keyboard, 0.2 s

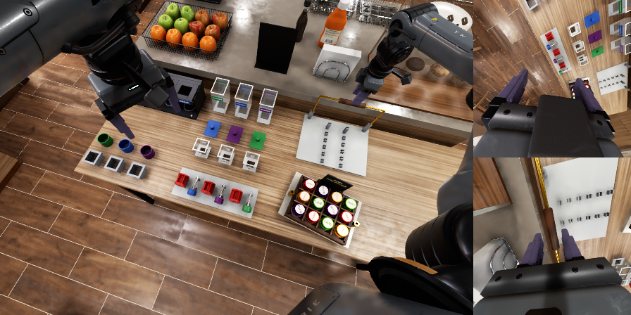R 453 649 536, 0 100 0, -29 0 -96, 38. L -170 362 248, 0 100 0, 80 0 60, 94. Base. Camera 1606, 0 91 40, 100 0 0

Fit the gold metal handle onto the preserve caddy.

R> f10 w1
